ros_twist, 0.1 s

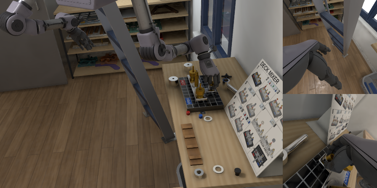R 302 -452 86, 1 0 -100, -55 -83 0, 24, tips 14 27 124, 22 65 125, 5 66 125, -11 40 63, -27 37 56. L 158 250 219, 9 -53 -84, -70 -63 32, 96, tips 15 12 123, 26 -105 124, 5 -106 125, -16 -106 122, -40 -102 103. Base. Camera -828 -941 867, 63 54 -56, 60 -80 -10

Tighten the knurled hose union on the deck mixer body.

right_twist: {linear: {x: 0.000, y: 0.000, z: 0.000}, angular: {x: 0.00, y: -0.01, z: -1.18}}
right_gripper: {position: 0.009}
right_thumb: {thumb_x: 0.000, thumb_y: 0.000, thumb_z: 0.000}
right_index: {index_x: 0.000, index_y: 0.000, index_z: 0.000}
right_middle: {middle_x: 0.000, middle_y: 0.000, middle_z: 0.000}
right_ring: {ring_x: 0.000, ring_y: 0.000, ring_z: 0.000}
right_little: {little_x: 0.000, little_y: 0.000, little_z: 0.000}
left_twist: {linear: {x: 0.000, y: 0.000, z: 0.000}, angular: {x: 0.00, y: 0.00, z: 0.00}}
left_gripper: {position: 0.096}
left_thumb: {thumb_x: 0.000, thumb_y: 0.000, thumb_z: 0.000}
left_index: {index_x: 0.000, index_y: 0.000, index_z: 0.000}
left_middle: {middle_x: 0.000, middle_y: 0.000, middle_z: 0.000}
left_ring: {ring_x: 0.000, ring_y: 0.000, ring_z: 0.000}
left_little: {little_x: 0.000, little_y: 0.000, little_z: 0.000}
cmd_vel: {linear: {x: 0.000, y: 0.000}, angular: {z: 0.00}}
